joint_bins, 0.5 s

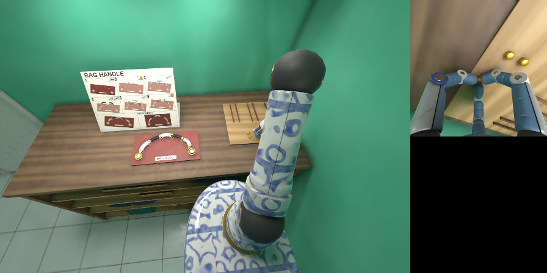R joints 14 36 -17 112 18 35 -43, 442 -201 14, 0 0 -100, 100 1 0, 8, tips 0 -11 132, 11 7 132, -10 6 132. Torso joints 518. Base. Head -6 56. Camera 11 144 711, 56 -6 -82, -10 -99 0

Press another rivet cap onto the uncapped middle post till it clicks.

113 106 120 130 118 147 144 0 128 128 128 128 128 128 128 128 128 128 128 128 128 128 128
